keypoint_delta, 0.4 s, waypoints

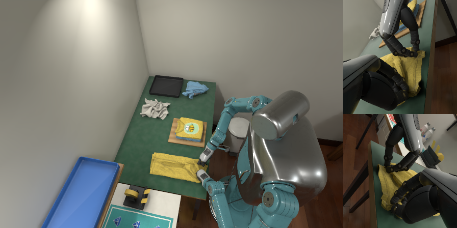R 152 1180 511, -7 100 -6, -77 -10 -63, 0, tips 15 42 122, 24 54 124, 4 55 123. L 126 1180 407, -5 100 8, 49 9 -86, 0, tips 14 -42 122, 23 -54 124, 5 -53 123. Base. Camera 1195, -4 78 62, 100 5 0

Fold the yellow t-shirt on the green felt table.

R495476501507501506500501500t505529484i495482491m501492496 L497478502504499496504500496t506470485i496520490m500508496 B500500500
